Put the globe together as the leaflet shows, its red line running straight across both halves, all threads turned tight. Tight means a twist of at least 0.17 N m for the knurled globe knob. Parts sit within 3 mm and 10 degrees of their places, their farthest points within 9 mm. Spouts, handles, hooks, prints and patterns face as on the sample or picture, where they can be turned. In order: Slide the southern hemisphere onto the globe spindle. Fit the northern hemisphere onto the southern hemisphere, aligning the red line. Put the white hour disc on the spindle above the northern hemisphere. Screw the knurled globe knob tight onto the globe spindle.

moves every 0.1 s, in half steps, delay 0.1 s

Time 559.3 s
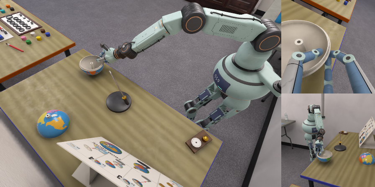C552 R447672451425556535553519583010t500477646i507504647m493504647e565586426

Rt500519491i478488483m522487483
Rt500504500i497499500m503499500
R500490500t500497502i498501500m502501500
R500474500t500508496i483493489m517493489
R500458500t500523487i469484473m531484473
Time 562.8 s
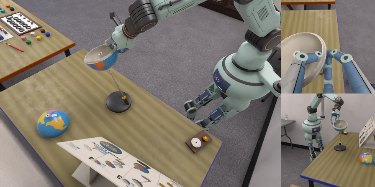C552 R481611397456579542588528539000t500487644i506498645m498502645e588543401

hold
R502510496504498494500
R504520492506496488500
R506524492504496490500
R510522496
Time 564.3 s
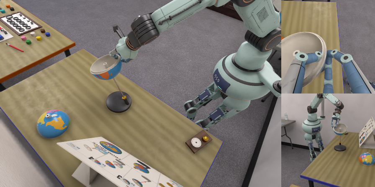C552 R486625395458581542588525539000t500487644i506498645m498502645e588543399

R528566490
R534582485
R538590483500500498500
R536584485
R530570490500498498500
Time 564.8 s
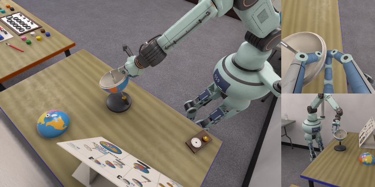C552 R495646392458580542588526539000t500487644i506498645m498502645e587547395

R522550492
R514534494500500500500
R508520496
R504510498500500500500
hold
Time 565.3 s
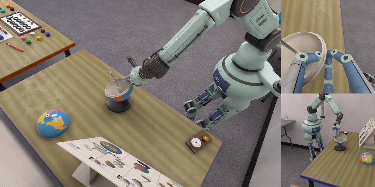C552 R499655390458580542588525540000t500487644i506498645m498502645e586550393

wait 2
Rt500513494i479491486m518489486
Rt500499500i499500500m501500500
Rt500498500i502501500m498501500
R500500498t500496499i503502499m497502499
Rt500489501i512509500m486507500
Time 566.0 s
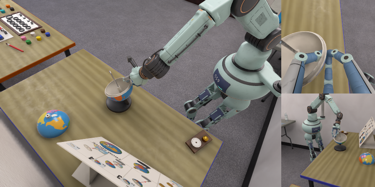C552 R499655390458580542588525540005t500484644i508499646m496504646e586550393

Rt500479502i517514501m480510501
Rt500485502i515513501m481510501
Rt500495501i510509501
Rt500504500i504505500
R504484496
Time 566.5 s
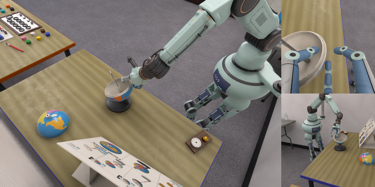C552 R499655390458580542588525540043t500466646i524512647m477514646e586550393

R508464492t500501501i498500500m501499501
R510444494498502500500t500504501m502498501
R510434502494508500500t500505499i492495498m507495498
R502450520488514500500t500502500i499499500m502499500
R495480538482522502500t500501500
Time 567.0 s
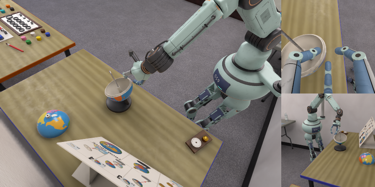C552 R501643390459582541590527536035t500474646i521512646m478512646e591542396

R489500548478528502500
R489506550476528502500
R489508548478528502500
R489508548478530500500
R489508546478530500500
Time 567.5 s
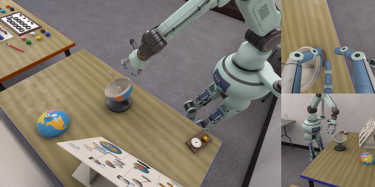C552 R498643402467588533594533506037t500474647i523513647m478513647e588541405

R487508546480530500500
R489510548482530498500
R489510548482530498500
R489512548482530498500
R489512548482530496500
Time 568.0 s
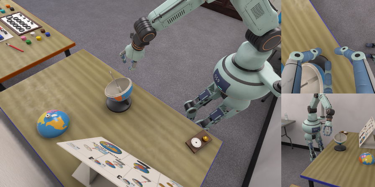C552 R495646415476594524591530473037t500474647i523513647m478513647e584544413

R489510546482532496500
R489510546484532496500
R489512546484532496500
R487512548484532494500
R487510548486532494500
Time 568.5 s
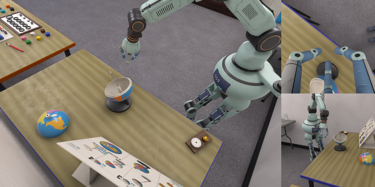C552 R492649427486598514579520442037t500474647i523513647m478513647e578550422

R489512546486532494500
R489512546486532492500
R489512548488532492500
R489512546490530492500
R489510544490528492500
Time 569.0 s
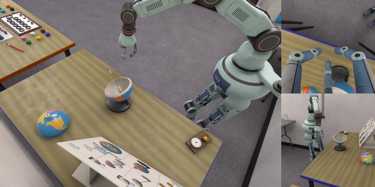C552 R490652439495600505561507421037t500474647i523513647m478513647e574558429

R491510540492522494500
R493510536496512496500
R494506524
R498502510500502500500
R500500502
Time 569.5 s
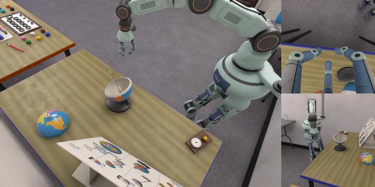C552 R487654449500600500548500412037t500474647i523513647m478513647e570568436

hold
hold
B503498503
B509494510
B518489519
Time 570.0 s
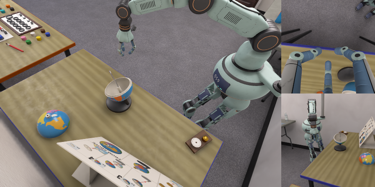C552 R486654447500600500548500412037t500474647i523513647m478513647e568568436

B527485528
B534480536
B541476543
R498502500 B547473549
B552471554
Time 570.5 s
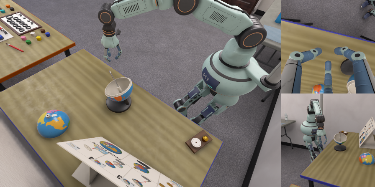C552 R462654428500600500560500420037t500474647i523513647m478513647e546568428

B557469559
B559468561
B559468561
B560468562
B559468561
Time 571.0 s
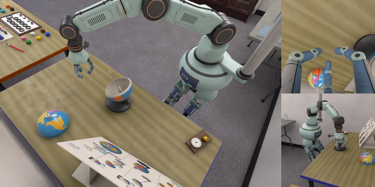C552 R430654391500600500577500436037t500474647i523513647m478513647e512568410

B556469558
B552471554
B546475549
B539478542
B533481535
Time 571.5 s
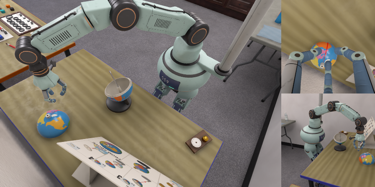C552 R411655353500600500588500452037t500474647i523513647m478513647e487568388

B525485527
B517490518
B508495509
hold
hold
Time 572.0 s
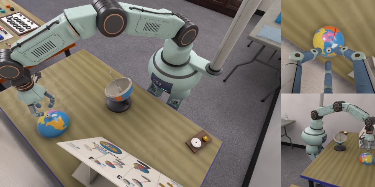C552 R406655341500600500591500458037t500474647i523513647m478513647e480568381

hold
hold
R498504498t500501500i499500500m501499500
R500520490t500502499i497499499m503498499
R500538484500502500500t500509497i489494496m511493495
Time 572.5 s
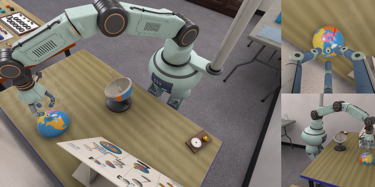C552 R407656341500600500591500458035t500474646i522513646m478513647e480570381

R500548486t500502499i497499499m503498499
R500544492t500507498i492495497m509495497
R500536498t500501502i500500502m499501502
R500524500m501500502
R500514500t500501502i500500503m500500503
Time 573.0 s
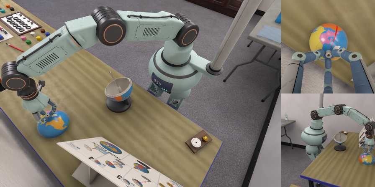C552 R407666339500600500590500457021t500481646i516509646m485509645e479576379

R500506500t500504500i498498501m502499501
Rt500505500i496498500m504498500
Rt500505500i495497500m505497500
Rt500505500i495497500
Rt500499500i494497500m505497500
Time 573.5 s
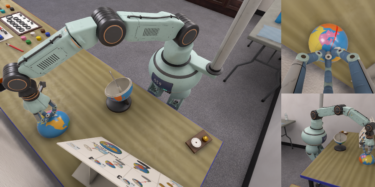C552 R407667339500600500590500457016t500485647i515508648m487508648e479576379

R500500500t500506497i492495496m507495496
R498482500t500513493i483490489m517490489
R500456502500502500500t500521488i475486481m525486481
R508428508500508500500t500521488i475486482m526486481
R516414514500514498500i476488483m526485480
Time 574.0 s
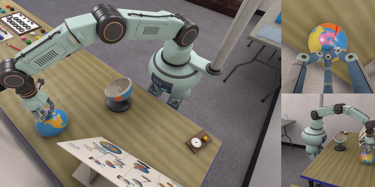C552 R407660339501600500590500456011t500487646i512505646m488507647e479574379

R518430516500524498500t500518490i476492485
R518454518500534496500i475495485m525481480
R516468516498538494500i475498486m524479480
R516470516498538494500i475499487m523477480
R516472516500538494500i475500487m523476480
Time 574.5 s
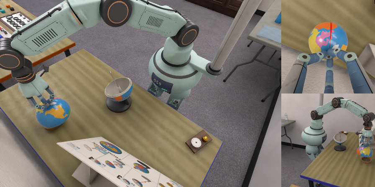C552 R412645344504600498572496430010t500489645i512500645m489512647e484558383

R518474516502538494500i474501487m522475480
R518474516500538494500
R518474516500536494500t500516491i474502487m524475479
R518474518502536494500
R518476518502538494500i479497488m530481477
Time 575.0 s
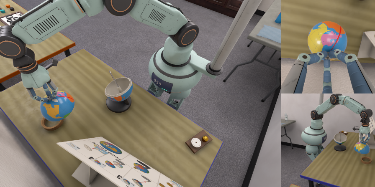C552 R417638348508600497542494410010t500491644i505508644m479502649e487551387

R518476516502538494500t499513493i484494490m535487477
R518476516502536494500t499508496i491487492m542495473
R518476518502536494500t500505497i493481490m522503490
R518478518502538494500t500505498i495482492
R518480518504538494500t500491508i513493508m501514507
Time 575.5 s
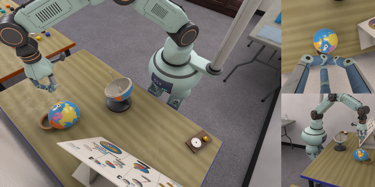C552 R422632353512599495508494400002t500501639i492509638m492490641e491544390

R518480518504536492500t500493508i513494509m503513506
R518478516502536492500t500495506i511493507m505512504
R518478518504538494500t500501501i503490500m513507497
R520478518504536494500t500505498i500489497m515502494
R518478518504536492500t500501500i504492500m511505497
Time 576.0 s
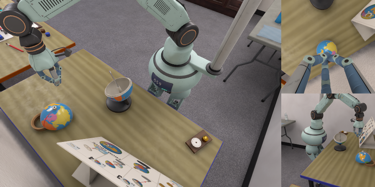C552 R427627357515599494476498403000t500498645i497509644m489496647e493539393

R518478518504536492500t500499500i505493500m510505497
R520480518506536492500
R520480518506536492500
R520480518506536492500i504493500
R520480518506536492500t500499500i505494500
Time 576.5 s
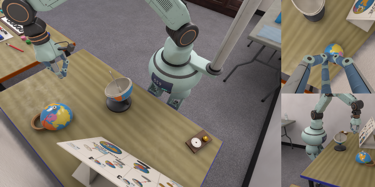C552 R433620362520598492442506419000t500498644i497509644m489496647e498533397

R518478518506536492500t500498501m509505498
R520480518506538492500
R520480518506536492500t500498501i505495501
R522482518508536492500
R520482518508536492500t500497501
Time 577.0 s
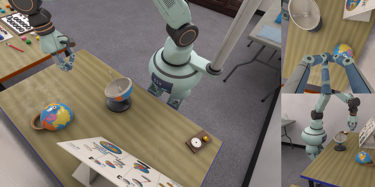C552 R439615367524597490418515445000t500498644i497509643m489496647e502528400

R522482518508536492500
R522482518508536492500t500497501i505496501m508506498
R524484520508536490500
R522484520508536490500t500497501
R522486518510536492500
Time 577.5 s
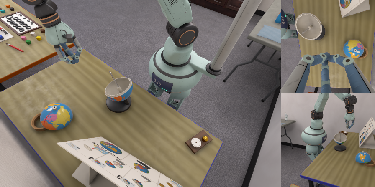C552 R445610372528595488406525477000t500498643i498509643m489496646e507524403

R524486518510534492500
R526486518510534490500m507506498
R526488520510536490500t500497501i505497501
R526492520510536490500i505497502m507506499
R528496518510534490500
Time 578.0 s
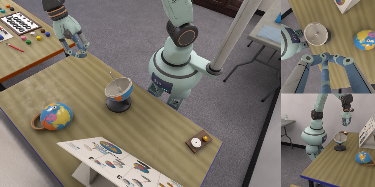C552 R451607377532594487406533508000t500497643i498509643m488496646e511521405

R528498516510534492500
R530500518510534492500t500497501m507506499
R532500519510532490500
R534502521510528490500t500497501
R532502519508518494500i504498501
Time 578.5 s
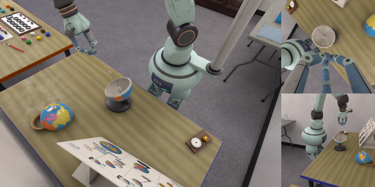C552 R461607382536592485418539542000t500497643i498509644m488497646e517517409

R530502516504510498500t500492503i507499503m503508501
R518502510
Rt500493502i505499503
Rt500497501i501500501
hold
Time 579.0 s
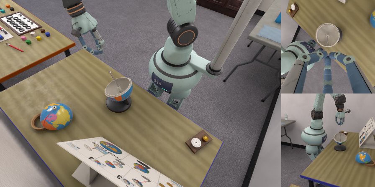C552 R465607385536592485420539547006t500488645i505508647m491505648e521515410

R498502498t500492501i510505500m491506500
R486512490500502502500t500483501i517511500m482511500
R470526478502504504500t500485500i517508500m484510500
R451544465504506510500t500491500i511504500m490506500
R437556455506508518500t500498500m497502500
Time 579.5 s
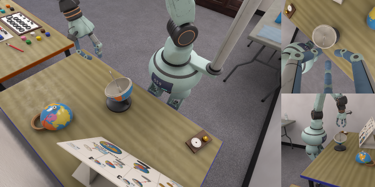C552 R458613380532594486420535549040t500472646i521517647m476514647e515518407

R431560451506512522500i502499499
R431562449506512522500i501499500m501499500
R431562449506512524500i500499500m501499499
R431562449504512524500t500501500i500499500
R431562449504512524500
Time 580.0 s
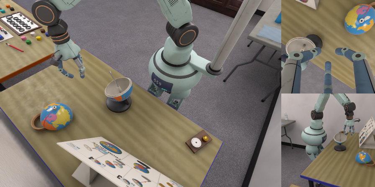C552 R439630367512599490421516559039t500472647i523515647m476514647e504527399

R429564449504514524500i500499500
R429564449504514526500i500499500
R431562449502512524500i500498500m501500500
R435556453502510522500i500499500
R443550461502508520500
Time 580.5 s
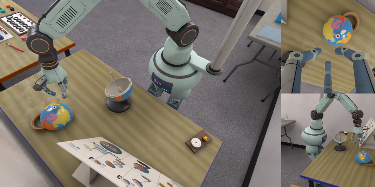C552 R420646353491599494427498568038t500473646i523513647m477514646e494541389

R457538469500506514500
R472526478
R484514490
hold
hold
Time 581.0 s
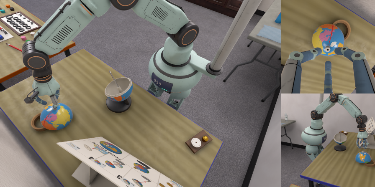C552 R413653349486599494429494570038t500473646i523513647m477514646e490547386

hold
hold
R500518502500500502500t500505500i495497500m504497500
R500538502498500502500
R498542500498500502500
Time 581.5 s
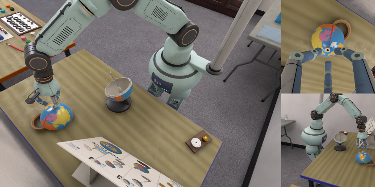C552 R413657349485599494429493570031t500477647i520512647m479512647e489549386

R496538500498500502500t500504499i495497498m505497498
R496530500t500504500i496497500m504498500
R496524498t500504500i496498500
R498514498t500504501i497498501m502499501
Rt500504500i496498500m504498500
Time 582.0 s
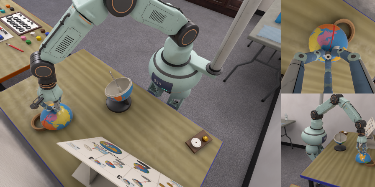C552 R412664349484598493429493570020t500482647i515508646m484509646e487553385

Rt500505500i496498500m504498500
R500498500t500505500i495497500m504498500
R500490500t500501500i497498500m500500499
R500478500t500506497i491495495m509495495
R500468500t500512493i483490489m517490490
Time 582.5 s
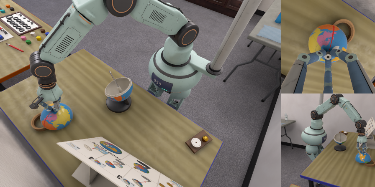C552 R412662348484598493429493570014t500486647i512507648m486508647e487551385

R500468500t500517490i478488484m522487486
R500470500t500515492i482490487m519489488
R500476500t500515491i481489486m521488486
R500486502i481489487m522488486
hold
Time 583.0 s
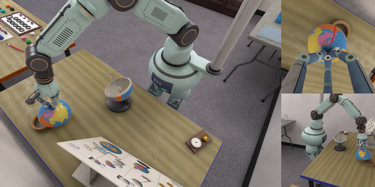C552 R412655349484598493429493570011t500487646i511506646m486507646e489548386

R500498500i481490488
hold
R500496500
R502478500
R506456504
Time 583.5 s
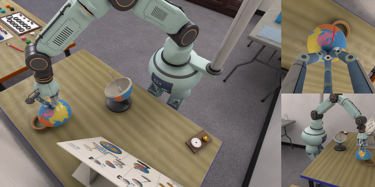C552 R412653349484598493429493570011t500487646i511506646m487507646e490547386

R520434518500498494500
R539424533500496488500
R549422543498494484500
R555426547498492482500
R557426549498490478500
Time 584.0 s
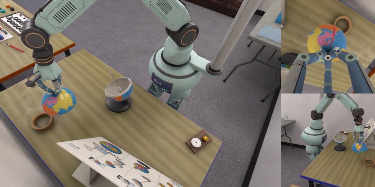C552 R423634357494599491426502567011t500487646i511506646m487507646e498534394

R557428549498490478500
R559428549498490478500
R561430549498490478500
R563432551496492478500
R567436551496492476500
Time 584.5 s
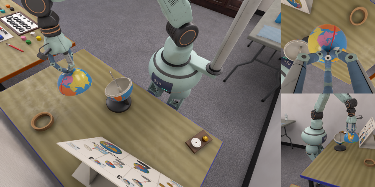C552 R439615371514598488422518560011t500487646i511506646m487507646e508523403

R571444551496490476500
R575454549496490478500
R577474541498492480500
R575494531498494484500
R556504521498496490500
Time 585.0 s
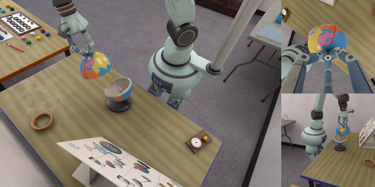C552 R459606382531594486422534553011t500487646i511506646m487507646e519516409

R538506515500498494500t499515492i481491488m521487486
R520504508
hold
hold
hold
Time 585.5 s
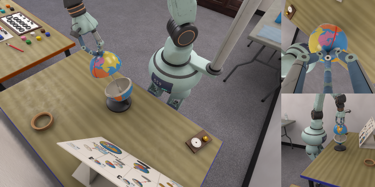C552 R465607384533593486423535553011t500487646i510507646m486507646e522515410

R506514498498496494500
R512530496496492490500
R512532496
R510524496
R512522496
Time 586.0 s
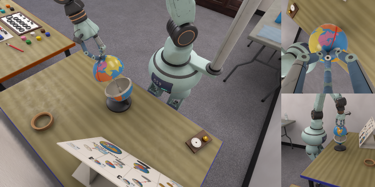C552 R467613383538591486423540549011t500487646i510507646m486507646e519516409

R512524496
R512530496
R514536496
R520546494
R524556492t499515492m523488486
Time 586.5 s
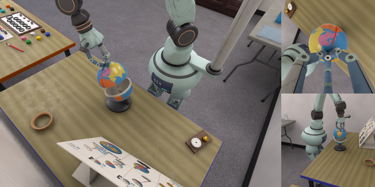C552 R471623382538591486423540549011t500487646i510507646m486507646e518517407

R524554492
R520546494498500502500
R514534496t499515492
R510522498t499515492m522488486
R506512498t499515492
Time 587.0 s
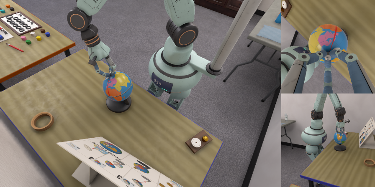C552 R476634380537592485422539549011t500487646i510507646m486507646e515519405

R504506498498498500500t499515492
R502504500492480502500t499515492
R502504500484458506500t499515492
R502504498472432510500t498515492m522489486
R502504500464412513500t498515492i482490489m523490486
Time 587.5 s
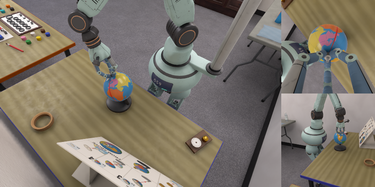C552 R476635380537592485410539519011t500487646i510507646m486506646e515519405

R502504500460402515500t498515492i483489489
R502504500458400517500t498515492
R500504500458400517500t498515491
R500506500460400515500t498515491
R500506500460400515500t498516491
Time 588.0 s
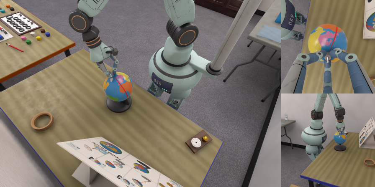C552 R477635380537592485432516429011t500487646i511506646m486506646e515519405

R500504500460400517500t498516491
R498504500460400517500t498516491
R498506498460400517500t498516491
R498506498460402517500t498516491
R498504498460400517500t498516491i483490489
